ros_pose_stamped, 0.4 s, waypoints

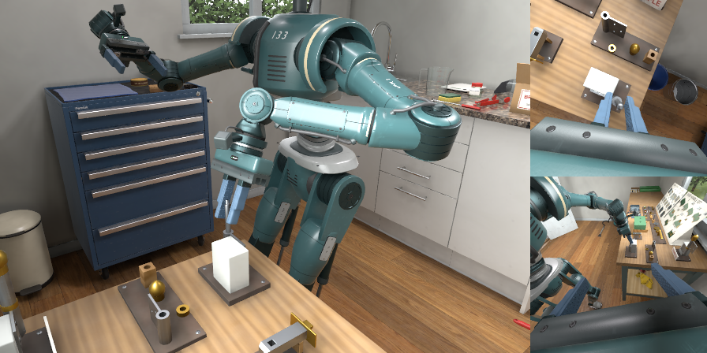R 446 -51 346, -27 84 -47, 91 38 16, 110. L 397 368 128, 39 14 -91, 34 -94 0, 23. Base. Camera 631 986 479, -42 -82 -38, -89 45 0
right_pose: {position: {x: 0.4465, y: -0.0508, z: 0.3461}, orientation: {x: -0.440, y: -0.735, z: -0.341, w: 0.386}}
right_gripper: {position: 0.1100}
left_pose: {position: {x: 0.3971, y: 0.3683, z: 0.1279}, orientation: {x: -0.962, y: -0.169, z: -0.209, w: 0.037}}
left_gripper: {position: 0.0228}
base: {forward: 0.0000, left: 0.0000, turn_left: 0.000}

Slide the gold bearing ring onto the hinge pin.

right_pose: {position: {x: 0.4464, y: -0.0509, z: 0.3462}, orientation: {x: -0.440, y: -0.735, z: -0.341, w: 0.386}}
left_pose: {position: {x: 0.4254, y: 0.3909, z: 0.1638}, orientation: {x: -0.966, y: -0.145, z: -0.210, w: 0.031}}
left_gripper: {position: 0.0377}
